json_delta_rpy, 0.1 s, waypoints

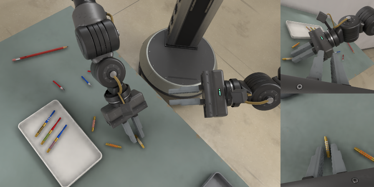R 717 -327 17, 57 44 -69, 62 -79 0, 16. L 645 -249 141, 5 -97 -25, -96 -12 25, 16. Camera 875 -381 636, -42 9 -90, -4 99 11

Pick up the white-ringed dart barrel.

{"right": {"position": {"x": 0.3, "y": 0.1, "z": 0.0}, "rotation": {"roll": 0.3, "pitch": 0.3, "yaw": -0.1}, "grip": 0.00}, "left": {"position": {"x": 0.0, "y": -0.4, "z": -0.3}, "rotation": {"roll": 0.2, "pitch": -0.5, "yaw": -0.1}}}
